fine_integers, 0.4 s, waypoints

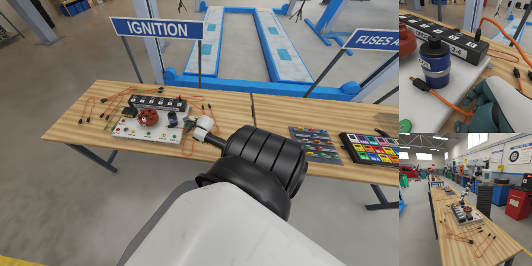R 423 -427 31, 34 32 -88, 69 -72 0, 17, tips 15 25 124, 15 70 125, 7 43 74, -10 40 66, -21 39 59. Base. Head -52 55. Camera 34 -62 736, 35 -45 -82, -79 -61 0
42284,-42690,3140,-26760,-10800,-6618,1666,1490,2467,12405,1505,6958,12515,650,4308,7360,-983,4027,6573,-2126,3891,5944,0,0,0,-9127,9612

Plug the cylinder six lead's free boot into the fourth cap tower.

42223,-42572,3011,-26759,-10790,-6622,804,1500,3068,12405,1516,6268,12523,645,4322,7387,-986,4030,6510,-2056,3895,5872,-6,-4,-1,-9124,9612
